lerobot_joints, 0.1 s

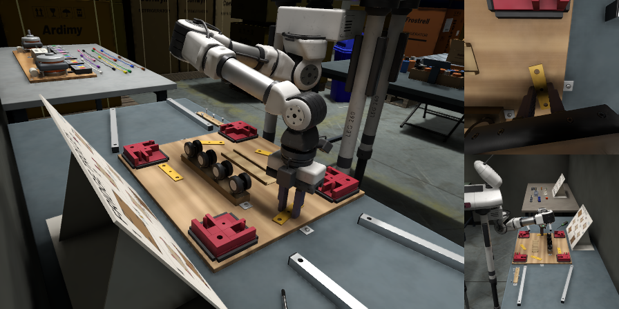R joints 30 105 -98 120 -80 76 90, 606 204 12, 0 0 -100, 3 100 0, 24. Torso joints 559. Base. Camera 1131 445 420, -71 -55 -45, -63 78 5
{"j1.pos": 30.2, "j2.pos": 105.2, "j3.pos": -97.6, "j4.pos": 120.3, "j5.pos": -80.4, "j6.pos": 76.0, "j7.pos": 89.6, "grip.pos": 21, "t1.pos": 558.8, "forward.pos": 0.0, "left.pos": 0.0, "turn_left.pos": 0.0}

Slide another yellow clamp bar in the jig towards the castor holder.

{"j1.pos": 30.5, "j2.pos": 105.3, "j3.pos": -97.3, "j4.pos": 120.5, "j5.pos": -80.2, "j6.pos": 76.0, "j7.pos": 89.5, "grip.pos": 0, "t1.pos": 558.7, "forward.pos": 0.2, "left.pos": 0.0, "turn_left.pos": 0.0}
